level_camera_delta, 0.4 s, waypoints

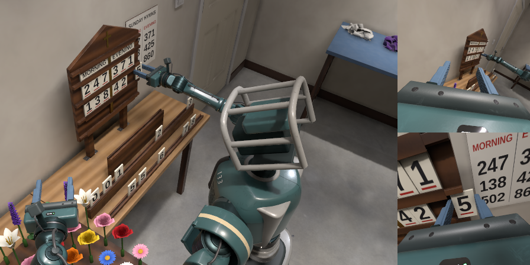R -149 890 1333, -88 5 48, 48 1 88, 49. L -267 734 545, -23 3 97, 97 0 23, 62. Base. Camera 1212, 9 68 73, 99 -13 0

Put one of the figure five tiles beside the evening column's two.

R490503479502500504510 L500500500 B500500500
